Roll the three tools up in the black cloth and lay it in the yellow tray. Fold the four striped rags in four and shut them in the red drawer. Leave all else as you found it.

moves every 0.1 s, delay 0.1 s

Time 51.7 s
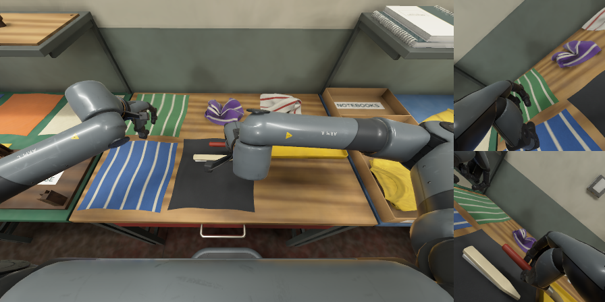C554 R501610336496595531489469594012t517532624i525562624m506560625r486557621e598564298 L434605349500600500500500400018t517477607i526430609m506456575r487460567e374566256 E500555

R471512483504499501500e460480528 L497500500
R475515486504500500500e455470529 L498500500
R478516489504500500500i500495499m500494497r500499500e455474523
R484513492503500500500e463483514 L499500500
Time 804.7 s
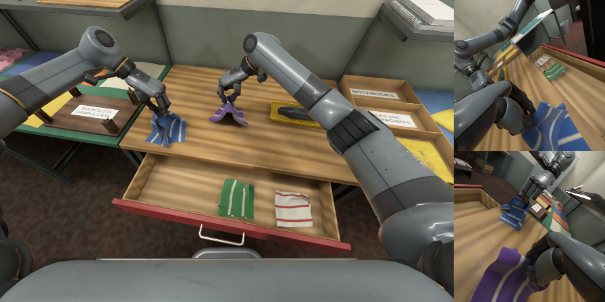C554 R502608390497600501401497514000t518542621i524558624m506556623r486542556e568568311 L439601366500600500402500517000t517457621i524442624m506446623r486458556e390551292 E500555

R500489499
R500485498
R500483497499500499500e504490502
R499483496
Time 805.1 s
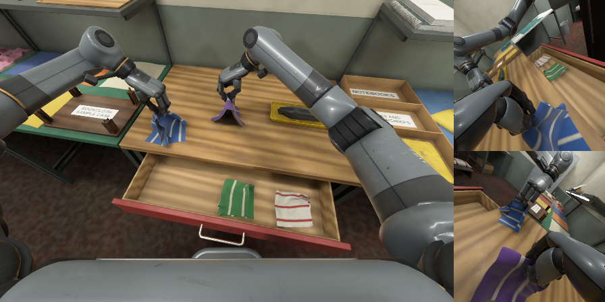C554 R502604389498600501401498514000t518542621i524558624m506556623r486542556e569567311 L439601366500600500402500517000t517457621i524442624m506446623r486458556e390551292 E500555

R499483494500500499500
R498484490500500499500
R497487485500500499500
R497491480
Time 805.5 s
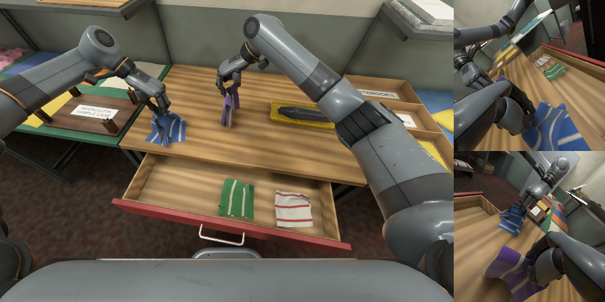C554 R501596386500600500401500514000t518542621i524558624m506556623r486542556e571563312 L439601366500600499402500517000t517457621i524442624m506446623r486458556e390551292 E500555

R496494476
R495495474499501499500
R494497473
R494497472 L500500500
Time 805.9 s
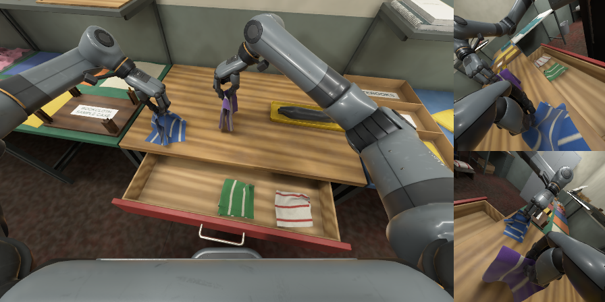C554 R499593377501600500401501515000t518542621i524558624m506556623r486542556e578566309 L439601366500600499402500517000t517457621i524442624m506446623r486458556e390551292 E500555

R494498472
R494499471500501500500
R494499470500501499500
R493500470
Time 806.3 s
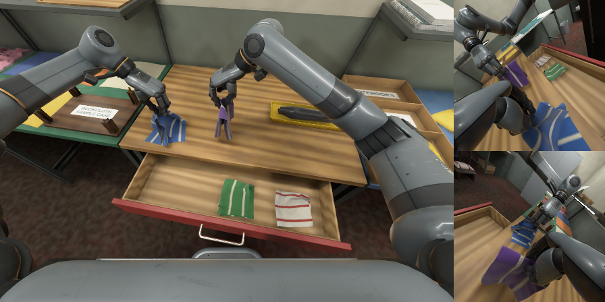C554 R497592364501600500401501516000t518542621i524558624m506556623r486542556e583569306 L439601366500600499402500517000t517457621i524442624m506446623r486458556e390551292 E500555

R493500470499500499500
R493500470e508501495
R492499469
R492500469499501499500i499491497
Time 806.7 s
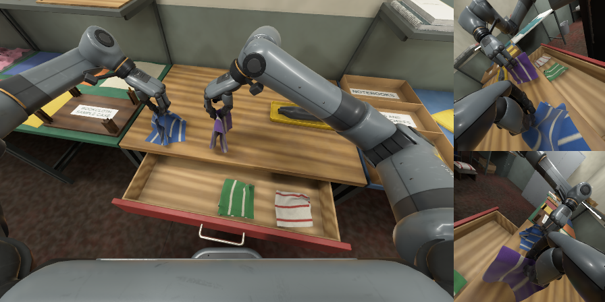C554 R494592351503600500401503516000t518542621i524558624m506556623r486542556e587571303 L439601366500600499402500517000t517457621i524442624m506446623r486458556e390551292 E500555

R492500468
R492500469500500499500
R493500470500500499500
R493500471
